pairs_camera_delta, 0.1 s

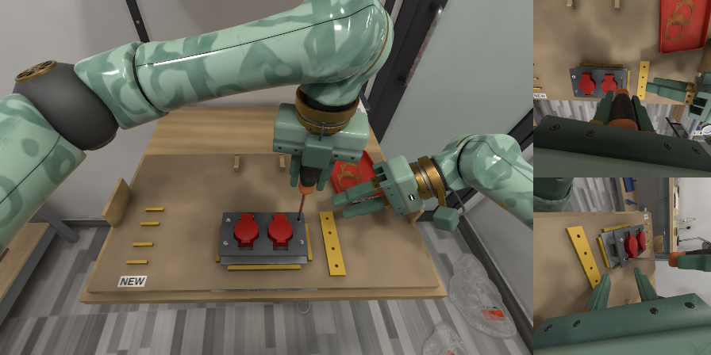R 144 53 452, -82 38 43, -57 -52 -64, 42. L 65 4 387, -1 63 77, 98 15 -10, 31. Base. Head 0 50. Camera 499, 0 -64 -77

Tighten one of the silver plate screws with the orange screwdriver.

R: position x=+0 y=+0 z=+0 | L: position x=+0 y=+2 z=+3 rotation rx=-0.8 ry=+20.1 rz=+23.9 grip=-31 | base forward=+0 left=+0 turn_left=+0.0
